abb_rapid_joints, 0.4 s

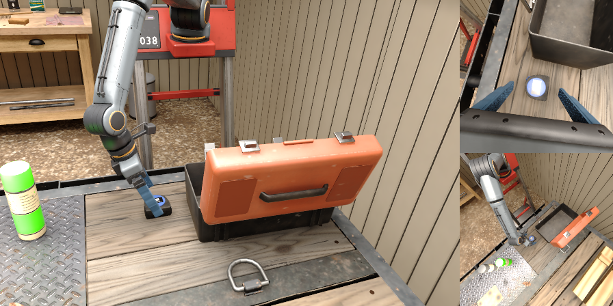R joints 31 60 82 23 53 41, 581 -244 49, -1 37 -93, 100 4 0, 120. Torso joints 777. Camera 1423 -349 713, -80 31 -52, 32 94 7
MoveAbsJ [30.7,60.2,81.7,23.0,52.7,40.6], vmax, fine, tool0;
g_MoveTo 120.5;
Set_torso [777.1];

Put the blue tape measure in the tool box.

MoveAbsJ [29.9,62.4,81.8,24.1,50.2,40.0], vmax, fine, tool0;
